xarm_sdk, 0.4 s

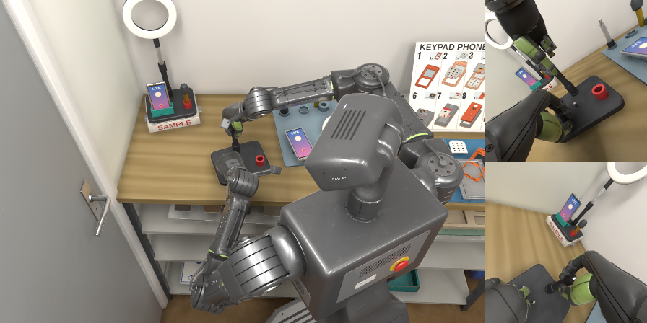R 556 36 115, 0 2 -100, 98 20 0, 10, tips 15 38 123, 24 59 126, 7 68 128, -10 43 57, -22 42 52. L 479 80 31, 29 -4 -96, -95 13 -29, 0, tips 14 -42 123, 24 -56 125, 6 -56 125, -10 -40 66, -22 -39 60. Base. Camera -313 385 1148, 57 -24 -78, -45 -89 -5
right.set_servo_cartesian([556.2, 35.6, 115.0, -179.9, -1.1, 101.6])
right.set_gripper_position(89)
right.move_thumb(15.1, 38.2, 123.3)
right.move_index(23.6, 58.6, 125.5)
right.move_middle(6.7, 67.9, 127.5)
right.move_ring(-9.9, 42.7, 56.9)
right.move_little(-21.9, 41.6, 52.0)
left.set_servo_cartesian([478.5, 79.8, 30.6, -163.0, 0.0, -97.8])
left.set_gripper_position(0)
left.move_thumb(14.4, -42.1, 122.5)
left.move_index(23.5, -56.4, 125.3)
left.move_middle(6.3, -56.4, 125.0)
left.move_ring(-9.9, -39.8, 66.2)
left.move_little(-21.5, -38.9, 60.0)
base.move(0.0, 0.0, 0.0)

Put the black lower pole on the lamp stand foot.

right.set_servo_cartesian([557.0, 35.1, 113.9, -179.6, -0.2, 52.8])
right.set_gripper_position(0)
right.move_thumb(15.3, 38.7, 122.9)
right.move_index(23.0, 56.5, 124.6)
right.move_middle(6.4, 57.1, 124.1)
right.move_ring(-9.9, 41.5, 59.5)
right.move_little(-20.9, 40.5, 53.6)
left.set_servo_cartesian([480.2, 80.5, 15.4, -163.9, 0.3, -97.5])
left.set_gripper_position(84)
left.move_thumb(15.3, -31.2, 125.9)
left.move_index(23.6, -56.0, 125.5)
left.move_middle(6.3, -56.5, 124.8)
left.move_ring(-9.9, -39.7, 66.1)
left.move_little(-21.3, -38.9, 60.1)
base.move(0.0, -0.1, 0.0)
